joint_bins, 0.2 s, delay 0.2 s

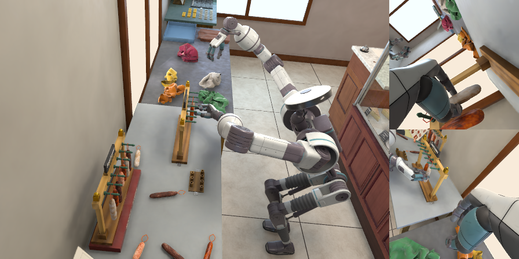R joints -21 103 94 78 112 -95 -30, 656 -604 343, 1 0 -100, 77 64 1, 37, tips 22 29 153, 30 87 155, 6 86 154. L joints 149 17 -117 119 -7 -61 33, 767 -195 165, 100 -1 0, 1 100 -1, 11, tips 23 -35 153, 24 -77 155, 9 -55 79. Torso joints 276. Base. Camera 758 1468 1332, 0 -78 -62, -100 -6 8

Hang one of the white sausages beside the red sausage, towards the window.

128 128 128 128 128 128 128 79 128 128 128 128 128 128 128 128 128 127 128 128 128 127 128 128 0 127 132 129 127 124 129 128 128 128 128 128 128 128
